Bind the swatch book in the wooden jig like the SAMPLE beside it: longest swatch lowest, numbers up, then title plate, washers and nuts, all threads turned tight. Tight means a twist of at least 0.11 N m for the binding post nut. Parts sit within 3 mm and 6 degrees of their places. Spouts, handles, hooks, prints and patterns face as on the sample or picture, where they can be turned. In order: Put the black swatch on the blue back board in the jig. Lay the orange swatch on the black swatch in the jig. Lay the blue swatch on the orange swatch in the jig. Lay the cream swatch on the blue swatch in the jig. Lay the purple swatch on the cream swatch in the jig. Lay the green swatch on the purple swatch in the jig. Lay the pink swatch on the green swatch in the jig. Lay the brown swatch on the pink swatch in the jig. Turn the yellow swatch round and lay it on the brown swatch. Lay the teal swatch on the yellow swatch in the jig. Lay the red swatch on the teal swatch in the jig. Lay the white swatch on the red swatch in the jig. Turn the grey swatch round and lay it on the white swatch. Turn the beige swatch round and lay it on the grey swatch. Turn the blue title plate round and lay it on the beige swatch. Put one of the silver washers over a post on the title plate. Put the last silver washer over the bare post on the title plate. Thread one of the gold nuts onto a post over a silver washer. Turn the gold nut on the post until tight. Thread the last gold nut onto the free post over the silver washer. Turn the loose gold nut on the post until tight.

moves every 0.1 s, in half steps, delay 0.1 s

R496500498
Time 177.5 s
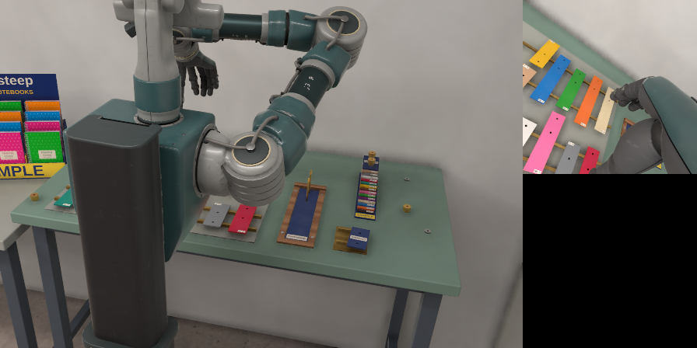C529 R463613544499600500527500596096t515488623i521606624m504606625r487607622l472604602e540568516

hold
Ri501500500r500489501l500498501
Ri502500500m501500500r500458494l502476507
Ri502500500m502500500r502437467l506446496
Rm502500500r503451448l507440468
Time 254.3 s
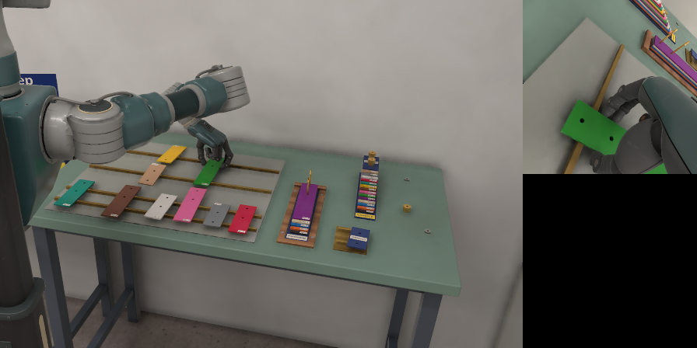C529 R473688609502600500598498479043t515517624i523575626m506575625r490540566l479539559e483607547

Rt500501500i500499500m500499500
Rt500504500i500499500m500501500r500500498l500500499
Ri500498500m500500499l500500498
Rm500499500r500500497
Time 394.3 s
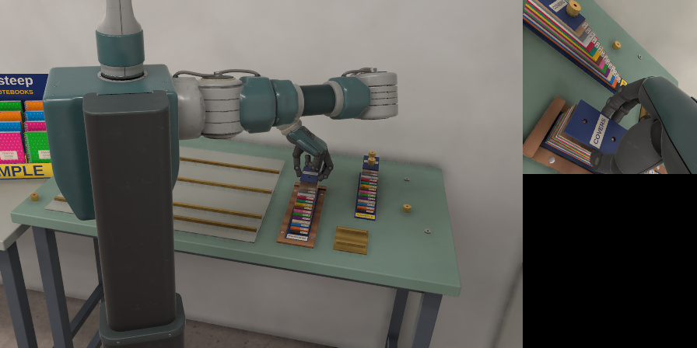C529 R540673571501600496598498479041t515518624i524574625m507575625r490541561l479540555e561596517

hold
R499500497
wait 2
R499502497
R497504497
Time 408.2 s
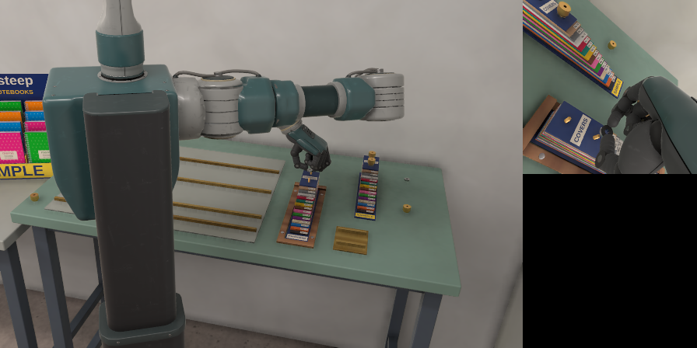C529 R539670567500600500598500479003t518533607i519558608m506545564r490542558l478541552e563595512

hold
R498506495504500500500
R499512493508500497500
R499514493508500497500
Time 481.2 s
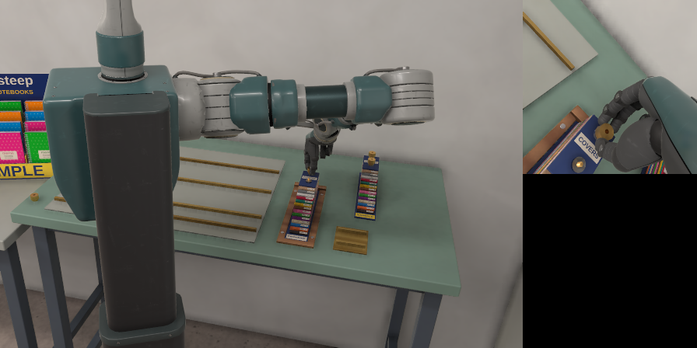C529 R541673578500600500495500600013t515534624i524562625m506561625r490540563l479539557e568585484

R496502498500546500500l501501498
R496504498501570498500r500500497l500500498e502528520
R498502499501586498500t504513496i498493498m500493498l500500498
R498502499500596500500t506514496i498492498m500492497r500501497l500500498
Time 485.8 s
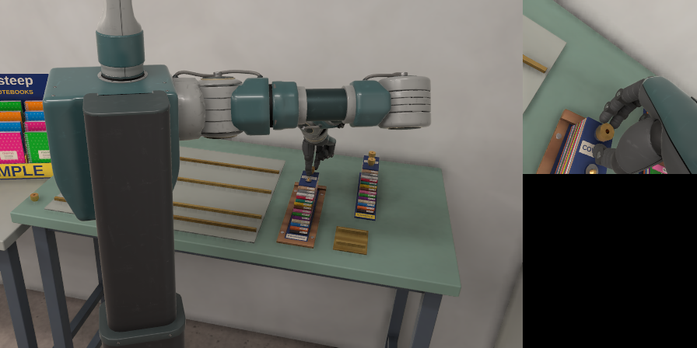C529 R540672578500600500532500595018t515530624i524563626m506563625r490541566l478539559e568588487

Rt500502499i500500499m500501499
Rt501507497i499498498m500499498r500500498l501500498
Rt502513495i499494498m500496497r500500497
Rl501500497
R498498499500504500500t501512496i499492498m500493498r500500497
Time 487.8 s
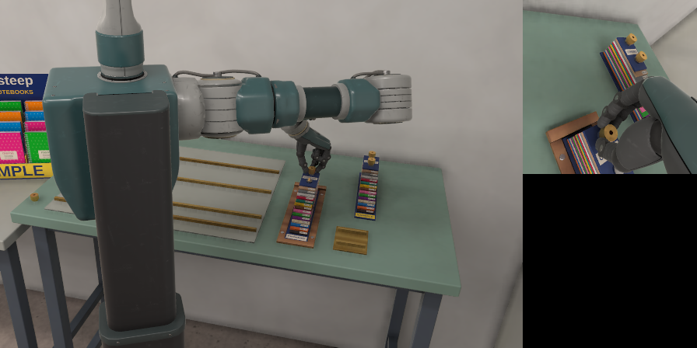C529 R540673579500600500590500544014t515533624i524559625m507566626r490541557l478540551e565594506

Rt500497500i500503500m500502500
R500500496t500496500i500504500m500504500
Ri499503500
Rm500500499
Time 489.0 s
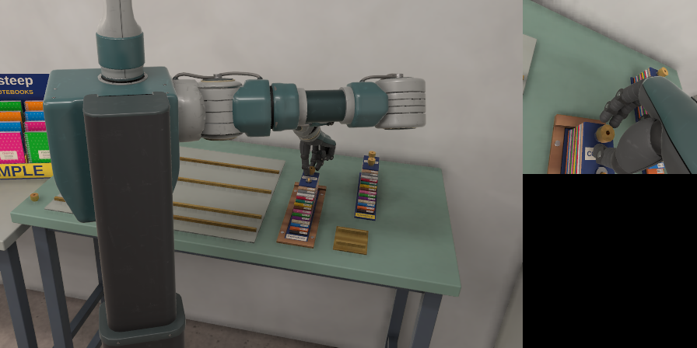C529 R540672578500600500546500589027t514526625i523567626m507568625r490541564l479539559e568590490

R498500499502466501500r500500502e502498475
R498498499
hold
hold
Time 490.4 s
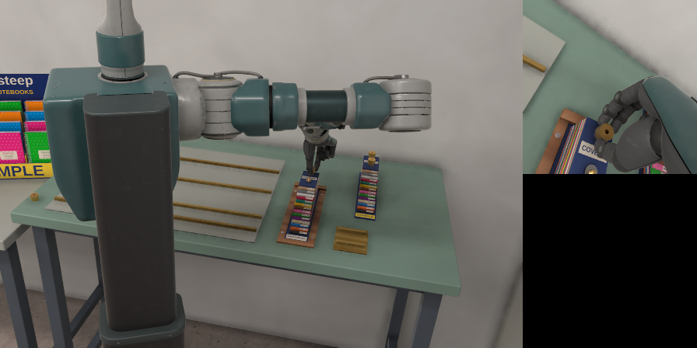C529 R541673578499600500533500594013t515532624i524562625m506560625r490541563l479539557e568589486

R496500498500522500500r500500497
R498502499500546500500l500500498
R496502498500572500500r500500497l500500498
R496502498500586500500i498493498l500500498
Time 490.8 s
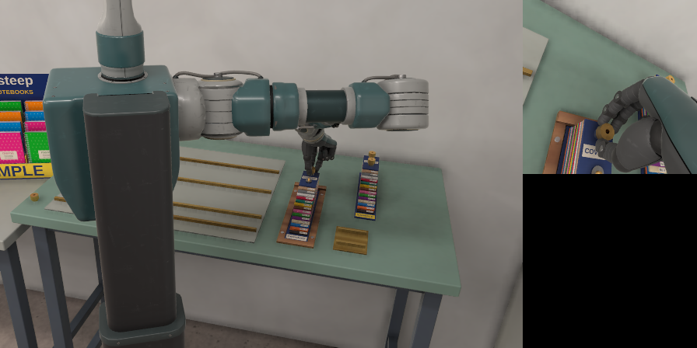C529 R541673578499600500561500579012t513533624i524561625m506560625r490541560l479540555e568591493

R498500499498578499500t504512496i498492498m500494498r500501497l500501498
R499500497498562499500t506514496m500492497l500501498
R500500496499534497500t508515495i498492497m500491496r500501498l500501498
R497498497501512498500i498490497m500494498r500501498
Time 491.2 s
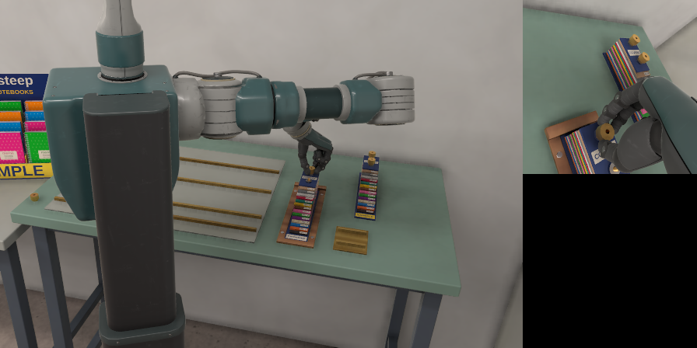C529 R541673578500600500590500545011t511534623i524561626m506559624r490541557l478541552e566594504

R499498497500502500500m500495498l500501499
R498498499
hold
Rt509514496i498489496r499501500
hold
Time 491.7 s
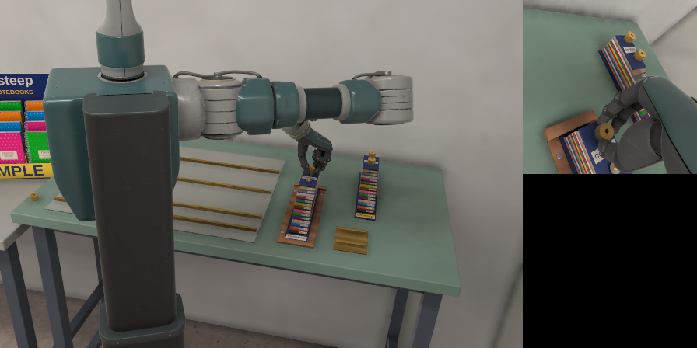C529 R541673578500600500590500544010t512534623i524561626m506558624r490542556l478542551e566594505

hold
hold
Rt509515495i497489496
hold
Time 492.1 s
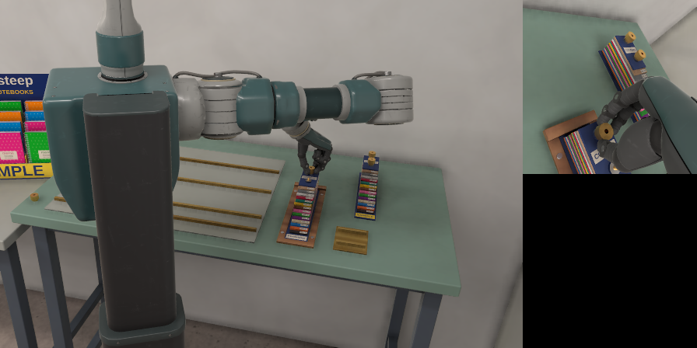C529 R541673578500600500590500544011t512534624i524561626m506558624r490543556l478542551e566594505

hold
R498498499500524500500
R498498499500550500500t510516495m500497499
R497498501500574500500
R498500499500588500500e475508568
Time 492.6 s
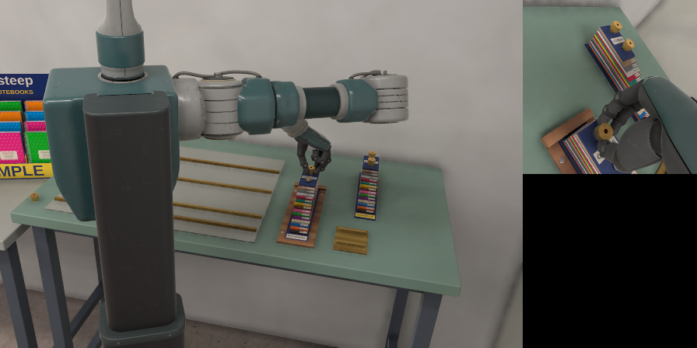C529 R541673578500600500599500513009t514535623i524562626m506556623r490543556l478542551e563595512

R497500501500580500500t509513495i497487495m500497498
R497500501498560499500
R498500499498534499500t507511496i498485495m500497499
Rt498507498i500496499
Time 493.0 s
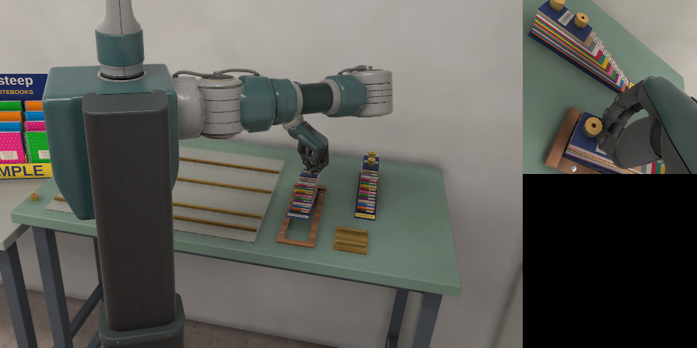C529 R541673578500600500595500468000t519542621i522554623m506553622r490543556l478542551e559596521

hold
Ri500496499
Rt500506498m500498500
Rt500505498
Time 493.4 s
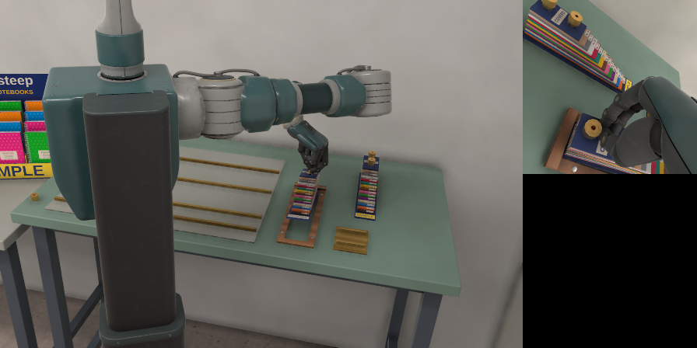C529 R541672578500600500595500467000t517545621i523555624m506552622r490543556l478542551e559596521

R497502497t500503499i500496499m500499500
R498502495t500502499i500497499
R498502490t499502500m500500501
R498502490t499501500
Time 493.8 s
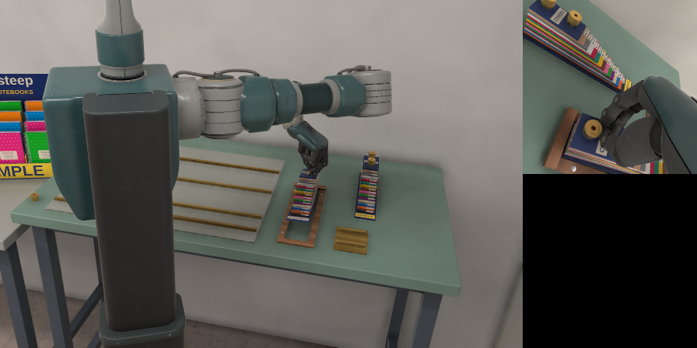C529 R541673577500600500595500467000t517544621i523554624m506552622r490543556l478542551e559596521

R498502490t499501500i499498500
R498500490t499500501m500501501
R498500490t499498501
R497500492t500498501i500499500r500500501l501499501
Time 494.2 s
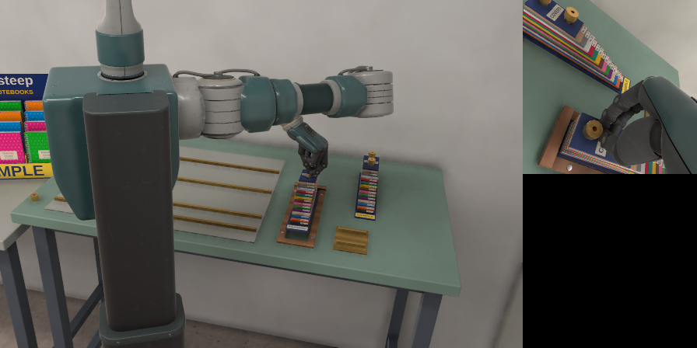C529 R541673576500600500595500468000t516543622i523554625m506553624r490543556l478542551e560596520

R497500492t500497501m500501501r500499502l501499502
R498498490t500497501r500499503l501499503
R498498490t500497501m500501501r500499504l501499503
R499498491l501499503
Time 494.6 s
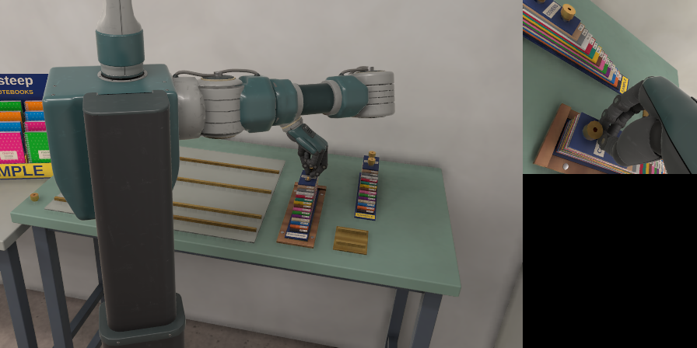C529 R540673574500600500595500468000t515540623i523554625m506554625r490542559l479541554e560596519

R499498491t500498500i501500500r500499503l500499503
R498498490t500497501i501503501m500503501
R497500492t500493501i500508501m500508501r500500502l500500502
R498500495t500488501i500512500m500513500r500500502l500500502
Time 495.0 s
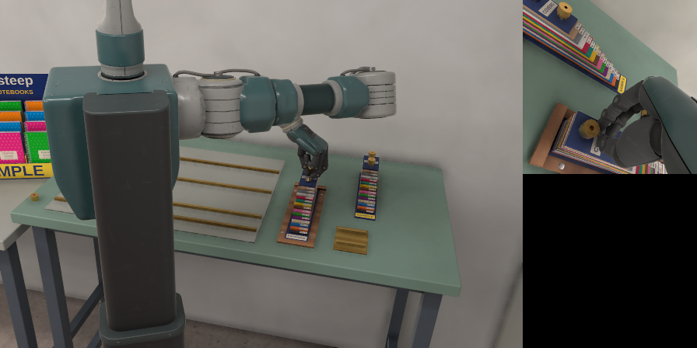C529 R540673573500600500595500468006t515536624i524558626m506557626r490541563l478540557e561596518

Rt500487500i500513500m500513500r500500502
Rm500509500r500500502
Rl501500501
Rr500499501
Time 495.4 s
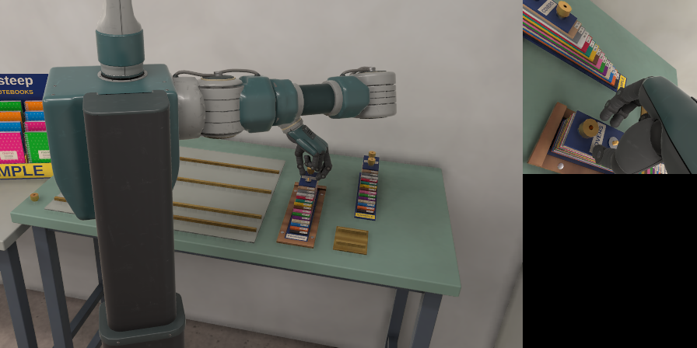C529 R540673573500600500595500468031t515524624i524570626m506570626r490541565l478540559e561596518

Rr500499501
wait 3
R498496506
R498496514
R498496521
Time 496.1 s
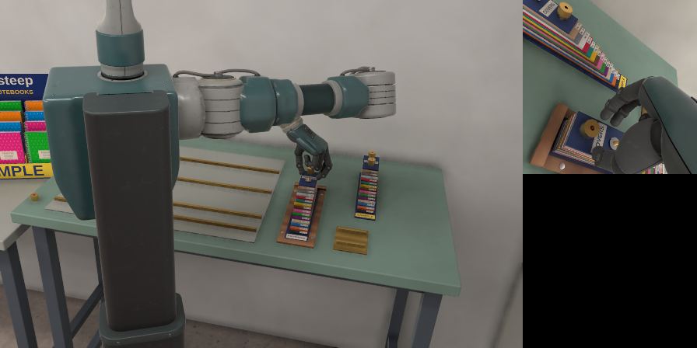C529 R540673574500600500595500468032t515523624i524571626m506571626r490540566l479540559e560596519

R499494522500498500500t500502500i500498500m500498500
R499494517502480501500t500504499i500497499m500497499
R499496508502458501500t500502500i500498500m500498500
R500498500500436500500t500503500i500498500m500498500
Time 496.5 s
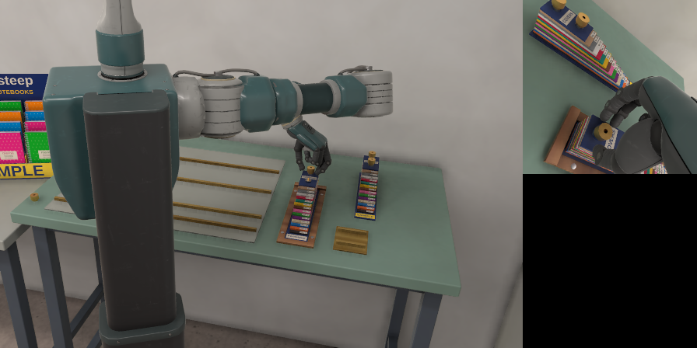C529 R540672579500600500599500483027t515526624i524568625m506568625r490540566l479540559e560596519

R499498497500418500500t501507499i499496499m500496499r500501498l500500498
R499500497502412501500t500499500i500501500m500501500r500501500l500499500
R500500496503414499500i500502500m500502500r500500501
R499498497501426498500l500500501
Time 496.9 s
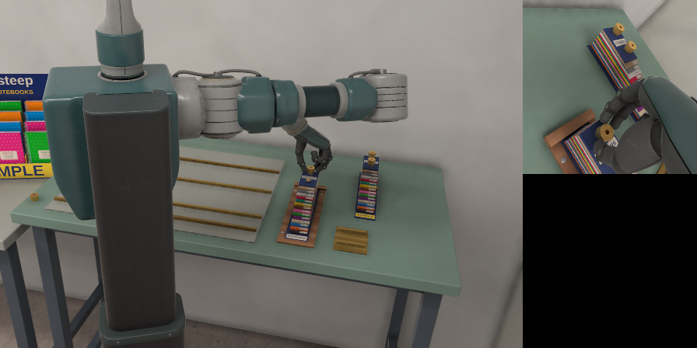C529 R540672578500600500590500544026t515527624i524568625m506568625r490540566l479539559e565593505

R497498497500444500500
R496498498502470501500e509496469
R499498497
hold
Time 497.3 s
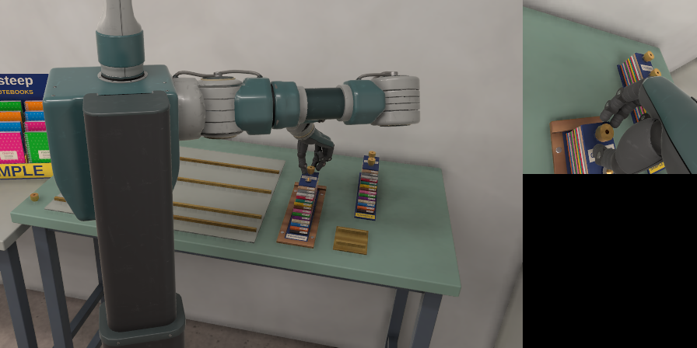C529 R540672578500600500575500566028t515525624i524568625m506569625r490540566l478539559e567592498

hold
R498500499
R499502497t500502500i500498500m500498500
Rt500507500i500493500m500492500
Rm500494500
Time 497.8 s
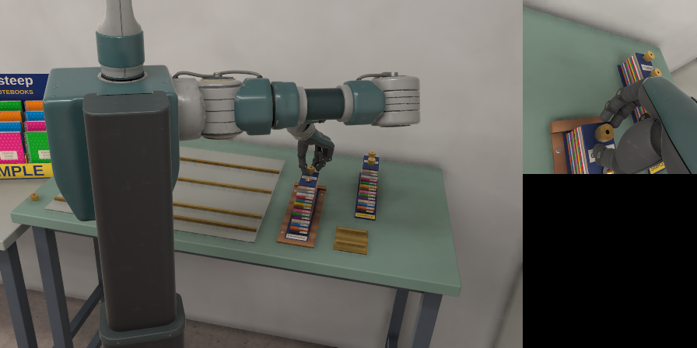C529 R540673578500600500575500566023t515528624i524566625m506566625r490540566l478539559e567592498

Rt500506499i500498499m500498499r500500499
R498498499t501512496i499495498m500495497r500500497l501500497
Rt502519493i498491497m500492496
R498498499500502500500t502518494m500491497r500500497
R499500497500518500500i499490497r500500497l501501498
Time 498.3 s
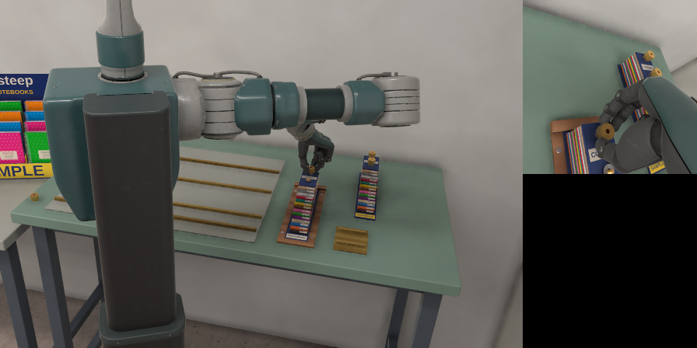C529 R540673578500600500575500566013t515534623i523563625m506562624r490540564l479539557e567592499

R499500497500538500500t503518494r500500497l501501498
R498500499500546500500t503515495i499492498m499493498r500500497l500500498
R498500499500542500500t503513496i498493498m499495498r500500497l500500498
R499500497498526499500t504515495i498492498m499493497l500500498
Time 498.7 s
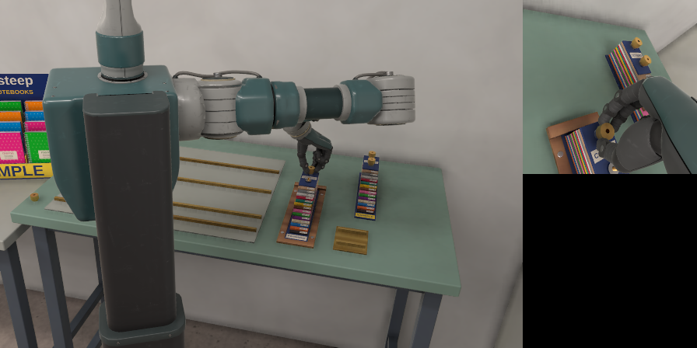C529 R540673578500600500590500544012t514534623i524561625m506561624r490540560l479540554e565594506

R499500497498510499500t504516495m500492497r500501497l500501498
Rt505517494l500501498
Rt505519493i499492497m500491496
R499500497500502500500r500501499l500501499
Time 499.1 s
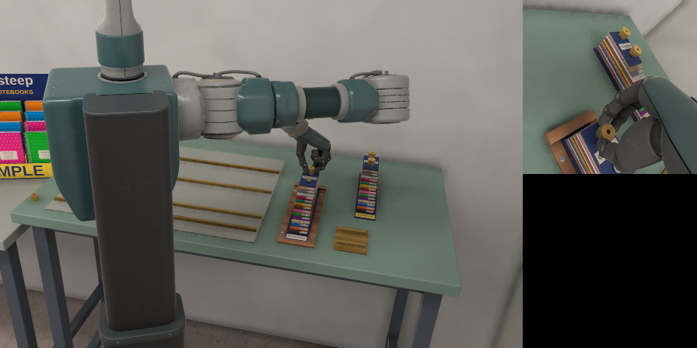C529 R540673578500600500593500536012t514534623i524561625m506561624r490541557l478541551e565594507

R499500497500510500500
R499500497500520500500
R499500497500526500500r499502499
R499500497500524500500
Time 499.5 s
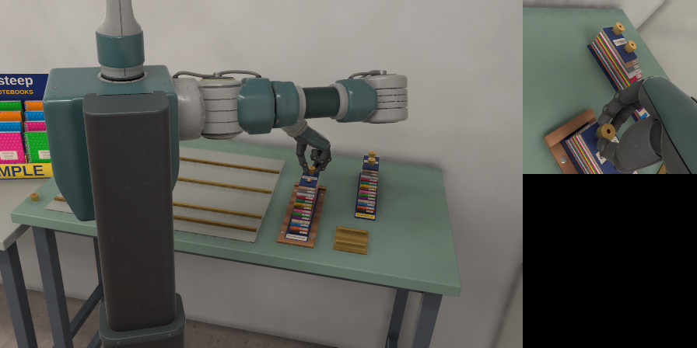C529 R540673578500600500597500524011t513535623i524560624m506562624r490542556l478542551e564595510

R497500497500514500500t507518494
R497500497500506500500
hold
hold
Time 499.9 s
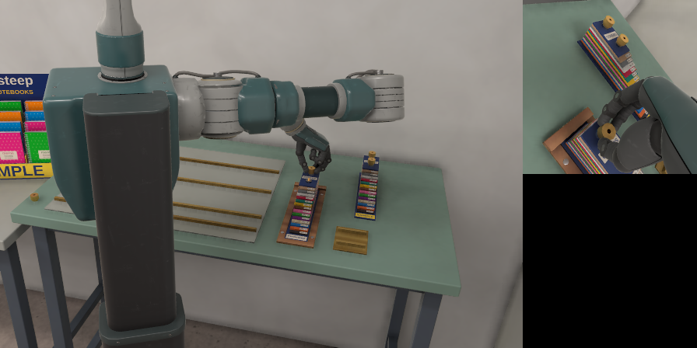C529 R540673578500600500598500518012t512534623i525561625m506563625r490543556l478542551e563596512

Rt504509497i499496499m500495498
Rt499500500i500499500m500499500
Rt500499500i500501500m500501500
Rt500499500i500502500m500501500
Rt501498500i500502500m500502500
R499498497t501498500i500503500m500503500
Rt501492500i500507500m500506500r500498504l500499503
Rt502492500i499507500r500499504
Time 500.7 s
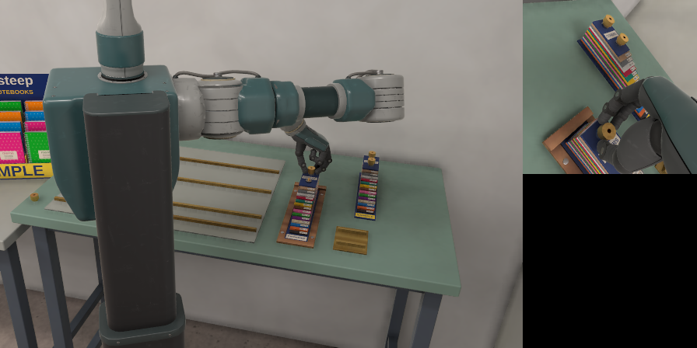C529 R540673578500600500598500518019t513531623i525564625m506566625r490543556l478542551e563596512

Rt502494501i499504501r500498507l501498506
Rr500500504l501499503
Rt501499501r500501503l500500503
Rr500500502l500500502
